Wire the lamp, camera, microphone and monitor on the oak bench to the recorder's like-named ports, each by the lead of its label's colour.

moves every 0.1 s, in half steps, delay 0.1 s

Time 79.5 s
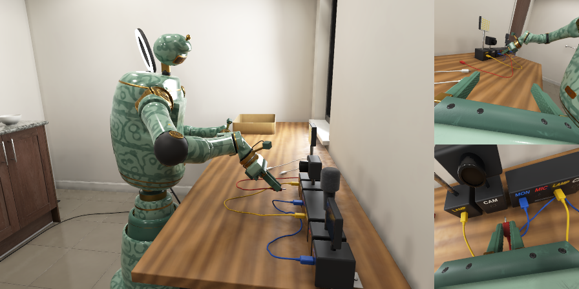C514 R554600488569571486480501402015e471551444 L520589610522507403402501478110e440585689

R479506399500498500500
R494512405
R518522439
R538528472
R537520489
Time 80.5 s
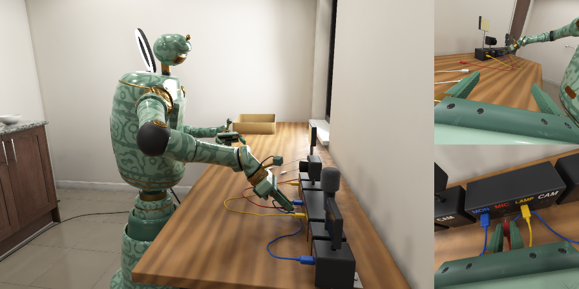C514 R559606465569571487481500402015e461542439 L520589609522507403402501478110e440585689

R500498500
hold
hold
R508500498498500499500
R516500496498502499500
R516498496
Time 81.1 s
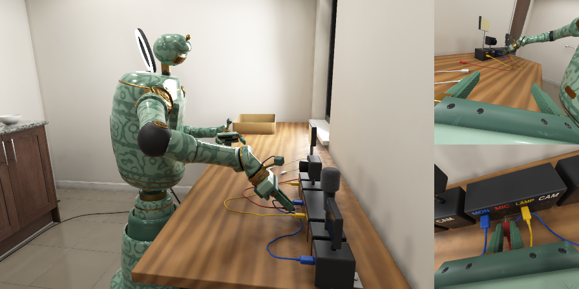C514 R560606465570571486481500402015e462543439 L520589609522507403402501478110e440585689

R512498496
R510498499
R510498499
R511498497
R511498497
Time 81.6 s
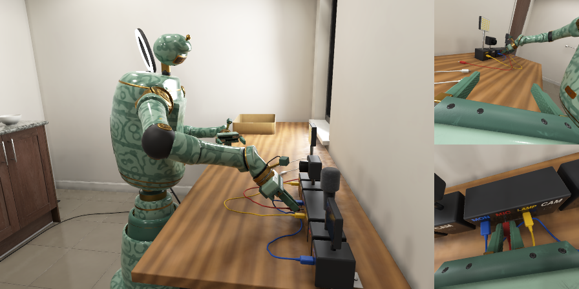C514 R564606464569571486480500402015e464545440 L520589609522507403402501478110e440585689

R508498498499500497500
hold
hold
hold
R511498497
R518500497
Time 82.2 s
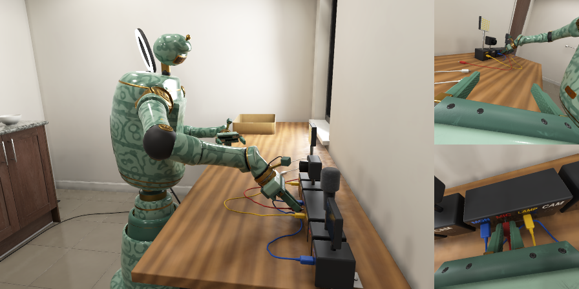C514 R565606464569571486480500402015e465545440 L520589609522507403402501478110e440585689

R521502496
R522502495
hold
hold
hold
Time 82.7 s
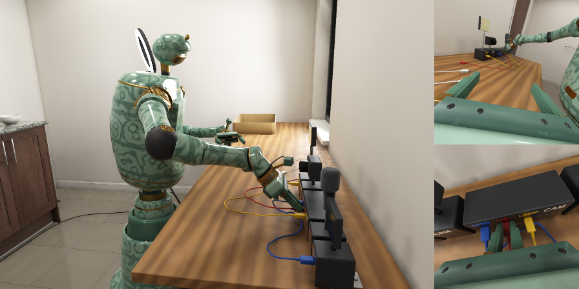C514 R566606464569571486480500402015e466546441 L520589610522507403402501478110e440585689

R505500499
R498500499
R497498501
R497498501
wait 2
R499498502500500500516
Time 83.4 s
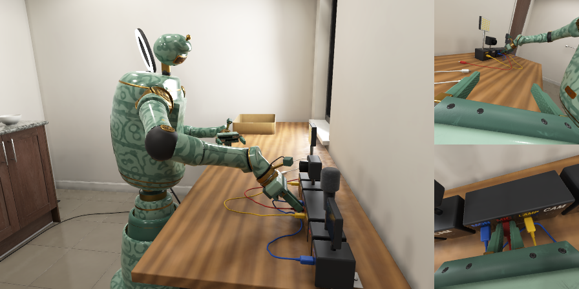C514 R566606464570570486480500402015e466546441 L520589609522507403402501478110e440585689

R500498500
hold
hold
R500500500
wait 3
R485478502500498500500
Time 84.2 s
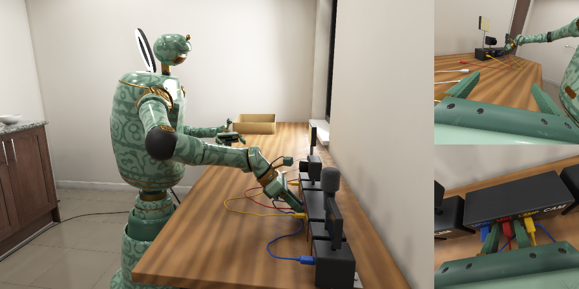C514 R566606464570570486480500402031e466546441 L520589609522507403402501478110e440585689

R469458509500494500500
R453446528500492500500
R446448547500492500537
R451470569500492500500
R459492587500492500500
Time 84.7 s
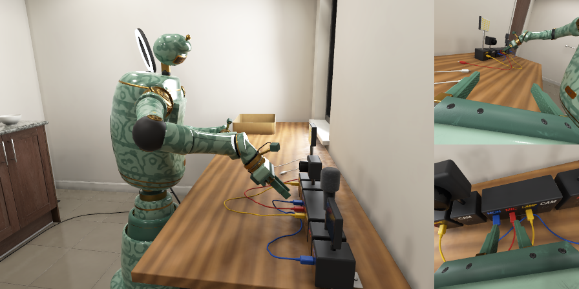C514 R556595471571570489486500401048e459539438 L520589609522507403402501478110e440585689

R472506600502490501500
R486508601502490501500e544540517
R499510602500488500500e558542524
R507510605500486500500e565550532
R508510603500486500500
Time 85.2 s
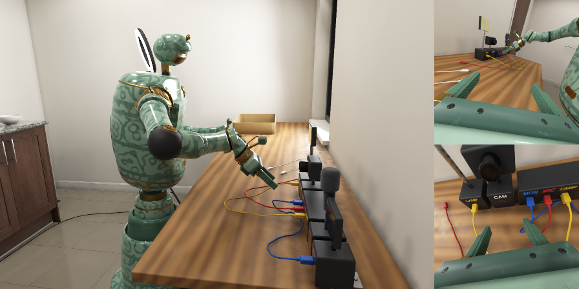C514 R552597498571570497496500400068e468546441 L520589609522507403402501478110e440585689

R506508602500484500500
R512508601500484500500
R522508600500486500500
R540506592500486500500
R558504582502486501500
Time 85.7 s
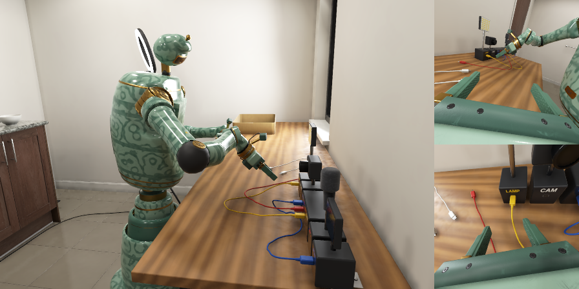C514 R556600525571570506509500400068e485560454 L520589609522507403402501478110e440585689

R570504573502486501500
R576504567500488500500
R580506560501488498500
R581510556501490498500
R583514552501490498500
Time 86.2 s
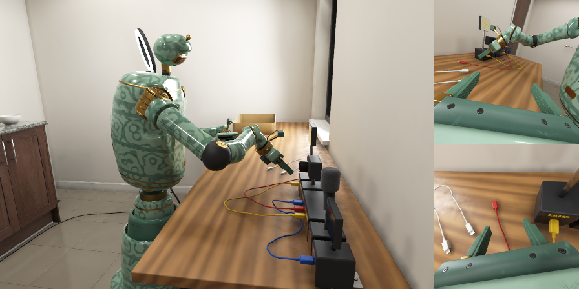C514 R576602544569571514520500402068e501564471 L520589610522507403402501478110e440585689

R581518551500490500500
R567526536
R544532520501496498500
R524526507
R512514500
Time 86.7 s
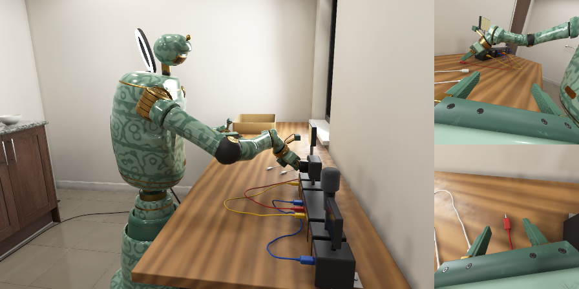C514 R593608554568571518527499404068e510565487 L520589610522507403402501478110e440585689

R504506498
hold
hold
hold
R511510504502500501466
R521520508502498501500
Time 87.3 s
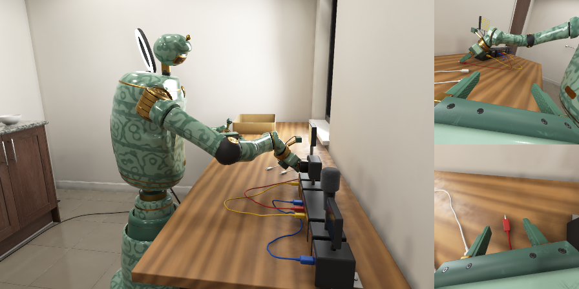C514 R594610554568571518527499404068e510565488 L520589610522507403402501478110e440585689

R516526508
R506524501
R500518500
R500512500
R500512500500500500500
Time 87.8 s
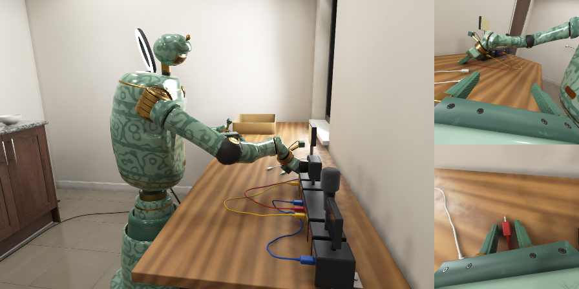C514 R597615555568571520527500404034e511567492 L520589609522507403402501478110e440585689

hold
hold
hold
R500506500
R500502500499502502485
hold
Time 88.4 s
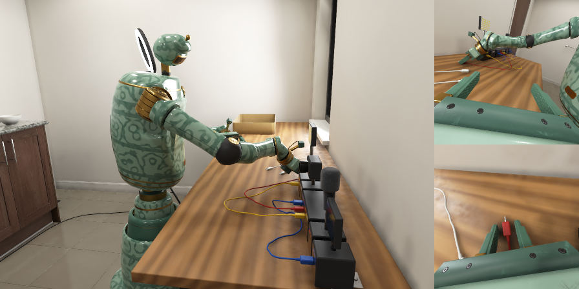C514 R597615555568570519527500404034e510567492 L520590610522507403402501478110e440585689

R502500501
hold
hold
R500500500500500500481
hold
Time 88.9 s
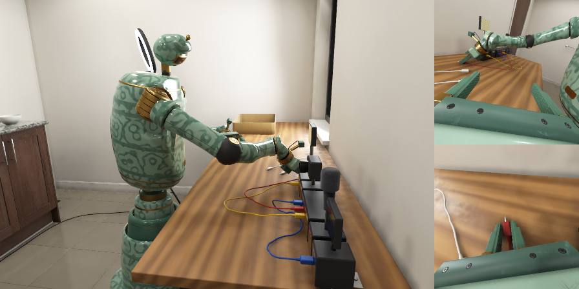C514 R597615555568571519527500404015e511567492 L520589610522507403402501478110e440585689

R495498501
R476488504
R451474508500502500500
R426462511500504500500
R411454507500506500500
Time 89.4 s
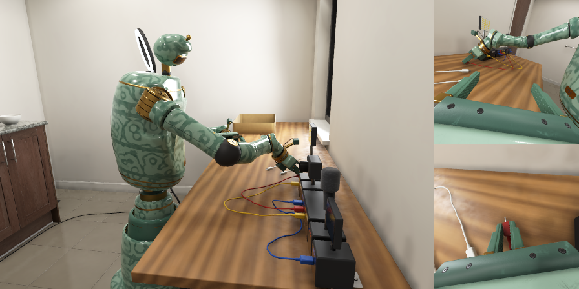C514 R590611557569571518526500403015e509567490 L520589610522507403402501478110e440585689

R412454484500506500500
R417460459499506502500
R436472428501508503500
R458484407500508500500
R468490394500506500500
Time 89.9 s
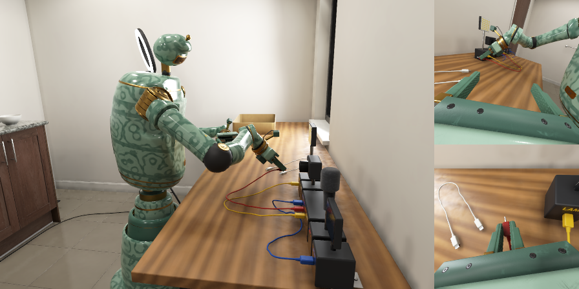C514 R570602546569570514520500402015e502567475 L520589610522507403402501478110e440585689

R472492392499506502500
R472496392499508502500
R473496390500510500500
R473496390500512500500
R473498390500512500500
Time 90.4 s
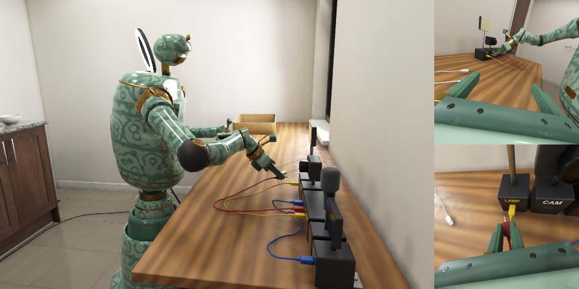C514 R562600517570571509513500401015e485559454 L520589610522507403402501478110e440585689

R473500390500510500500
R472500392500510500500
R474498393500512500500
R474498393499512502500
R474500393499510502500
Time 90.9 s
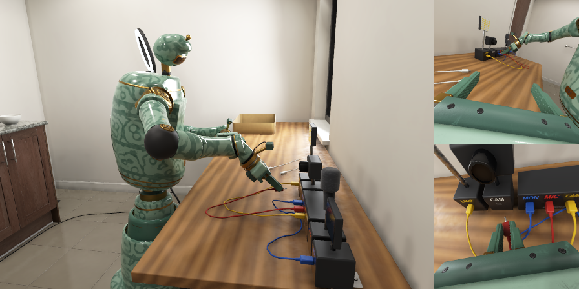C514 R555600488571571502502501400015e466545440 L520589610522507403402501478110e440585689

R474500393498510499500
R473500390498512499500
R472498392500512500500
R472498392500510500500
R474498393500510500500
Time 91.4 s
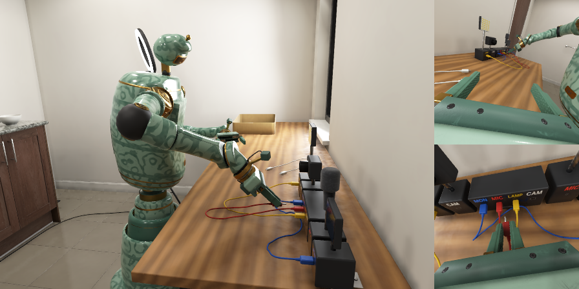C514 R548600459571571495492500400015e450530436 L520589609522507403402501478110e440585689

R474500393500512500500
R474500393500512500500
R482506394500510500500
R497514400498510499500
R521524431
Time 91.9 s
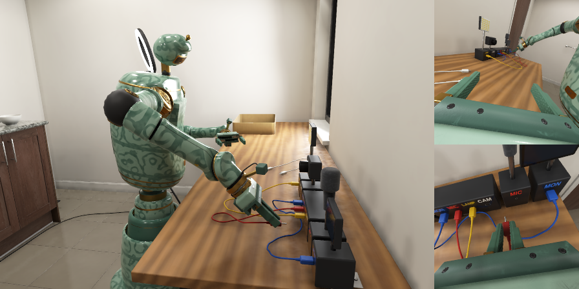C514 R542602430570571488483501401015e444521436 L520589610522507403402501478110e440585689

R538528464
R536520487
R526506495
R515500498
R509500501
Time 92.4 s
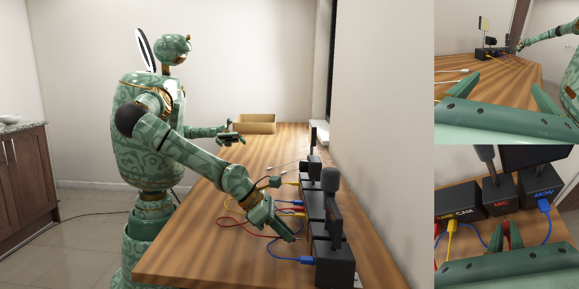C514 R550606422570570486481500402015e450529436 L520589609522507403402501478110e440585689

R504498500
hold
hold
R500500500
hold
hold
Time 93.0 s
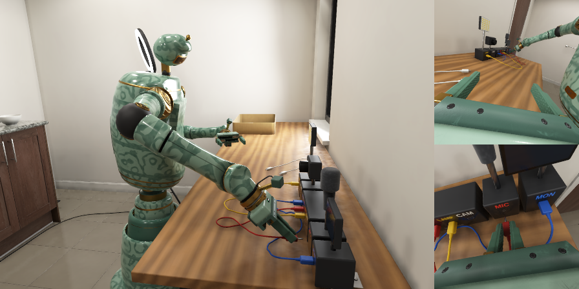C514 R551606422570570486481500402015e450530436 L520589609522507403402501478110e440585689

hold
R507500500
R515502498
R516502496
R514498497
R511498497
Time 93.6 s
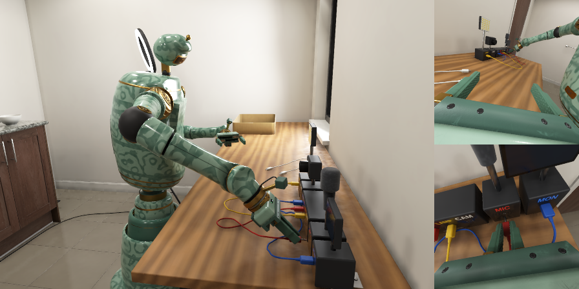C514 R553607422570570486481500402015e452533436 L520589609522507403402501478110e440585689

R509498496
R509500496
R511500497
R508500498
hold
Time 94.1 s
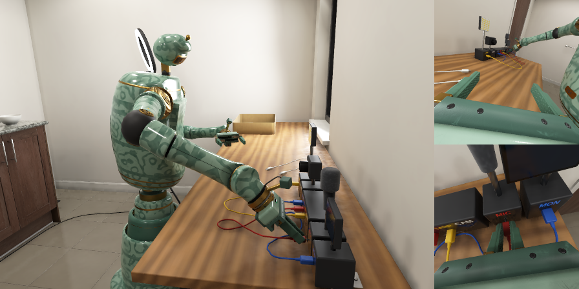C514 R555606421570570486481500402015e453535437 L520589610522507403402501478110e440585689

hold
hold
R511502497
R518502497
R519502495
